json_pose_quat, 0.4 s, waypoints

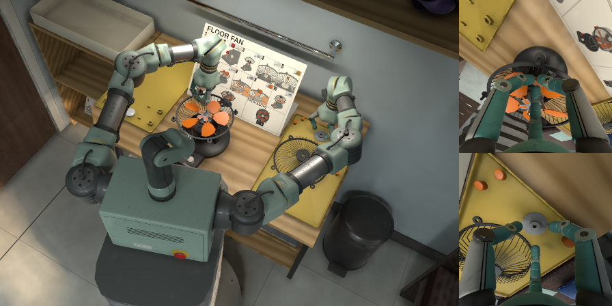R 585 -457 829, 0 0 -100, -17 -99 0, 50, tips 0 -33 147, 29 16 146, -28 16 147. L 550 10 926, -13 11 -99, 84 -52 -17, 7, tips 0 12 146, 9 -5 146, -11 -7 146. Base. Camera -461 -213 2167, 54 6 -84, 18 -98 5
{"right": {"position": [0.585, -0.457, 0.829], "rotation": [0.001, -0.996, 0.084, 0.002], "gripper": 0.050, "thumb": [0.000, -0.033, 0.147], "index": [0.029, 0.016, 0.146], "middle": [-0.028, 0.016, 0.147]}, "left": {"position": [0.550, 0.010, 0.926], "rotation": [0.080, -0.872, -0.483, 0.028], "gripper": 0.007, "thumb": [0.000, 0.012, 0.146], "index": [0.009, -0.005, 0.146], "middle": [-0.011, -0.007, 0.146]}, "base": [0.000, 0.000, 0.000]}

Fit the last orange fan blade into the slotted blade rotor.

{"right": {"thumb": [0.000, -0.034, 0.147], "middle": [-0.029, 0.017, 0.146]}, "left": {"position": [0.555, 0.015, 0.959], "rotation": [0.079, -0.861, -0.501, 0.027], "gripper": 0.000, "thumb": [0.000, 0.008, 0.144], "index": [0.004, -0.003, 0.144], "middle": [-0.004, -0.003, 0.142]}}
